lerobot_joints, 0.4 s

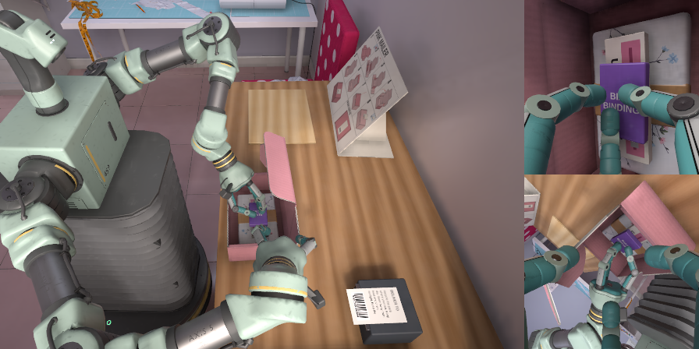R joints 94 56 -77 79 -81 98 -22, 543 -262 981, 7 72 -69, -94 -17 -28, 64, tips 0 -40 147, 35 20 146, -35 19 146. L joints 114 9 -119 119 -143 59 -40, 489 -80 853, 52 -36 -78, -81 -49 -31, 15, tips 0 16 146, 12 -7 146, -14 -10 148. Torso joints 221. Base. Camera 502 -603 1586, 0 66 -75, 100 2 1
{"right_j1.pos": 93.9, "right_j2.pos": 56.5, "right_j3.pos": -77.4, "right_j4.pos": 78.8, "right_j5.pos": -80.7, "right_j6.pos": 98.3, "right_j7.pos": -22.0, "right_grip.pos": 45, "right_thumb_x.pos": 0.0, "right_thumb_y.pos": -39.7, "right_thumb_z.pos": 146.6, "right_index_x.pos": 34.7, "right_index_y.pos": 20.1, "right_index_z.pos": 146.2, "right_middle_x.pos": -34.8, "right_middle_y.pos": 19.4, "right_middle_z.pos": 146.2, "left_j1.pos": 114.0, "left_j2.pos": 8.7, "left_j3.pos": -119.3, "left_j4.pos": 118.6, "left_j5.pos": -142.8, "left_j6.pos": 58.8, "left_j7.pos": -40.3, "left_grip.pos": 11, "left_thumb_x.pos": 0.0, "left_thumb_y.pos": 15.5, "left_thumb_z.pos": 146.5, "left_index_x.pos": 12.1, "left_index_y.pos": -7.2, "left_index_z.pos": 146.1, "left_middle_x.pos": -13.8, "left_middle_y.pos": -9.6, "left_middle_z.pos": 147.6, "t1.pos": 221.3, "forward.pos": 0.0, "left.pos": 0.0, "turn_left.pos": 0.0}

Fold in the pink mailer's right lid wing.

{"right_j1.pos": 97.4, "right_j2.pos": 49.7, "right_j3.pos": -83.0, "right_j4.pos": 72.4, "right_j5.pos": -86.8, "right_j6.pos": 104.6, "right_j7.pos": -12.6, "right_grip.pos": 45, "right_thumb_x.pos": 0.0, "right_thumb_y.pos": -39.0, "right_thumb_z.pos": 146.5, "right_index_x.pos": 34.7, "right_index_y.pos": 20.2, "right_index_z.pos": 146.2, "right_middle_x.pos": -35.0, "right_middle_y.pos": 19.5, "right_middle_z.pos": 146.2, "left_j1.pos": 112.7, "left_j2.pos": 8.1, "left_j3.pos": -120.1, "left_j4.pos": 118.0, "left_j5.pos": -143.0, "left_j6.pos": 58.7, "left_j7.pos": -40.2, "left_grip.pos": 24, "left_thumb_x.pos": 0.0, "left_thumb_y.pos": 30.0, "left_thumb_z.pos": 151.4, "left_index_x.pos": 12.3, "left_index_y.pos": -7.5, "left_index_z.pos": 146.2, "left_middle_x.pos": -29.8, "left_middle_y.pos": -7.1, "left_middle_z.pos": 151.5, "t1.pos": 220.8, "forward.pos": 0.1, "left.pos": 0.1, "turn_left.pos": 0.0}
